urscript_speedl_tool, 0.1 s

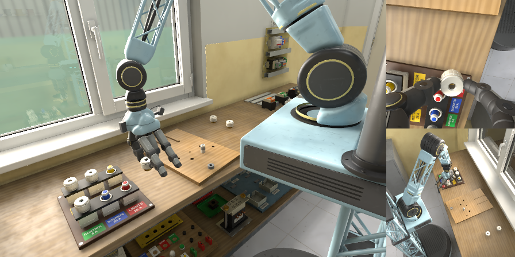R -177 401 659, 1 100 0, 74 -1 -67, 35, tips 0 -28 176, 30 121 160, 0 30 179, -30 125 157. Camera 544, -2 41 91, 100 5 0

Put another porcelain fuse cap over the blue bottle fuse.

speedl(in_tool([-0.226, -0.105, 0.000, -0.03, -0.02, -1.25]), a=5)
rq_move(221)
set_thumb([0.000, 0.000, 0.000])
set_index([0.000, 0.000, 0.000])
set_middle([0.000, 0.000, 0.000])
set_ring([0.000, 0.000, 0.000])
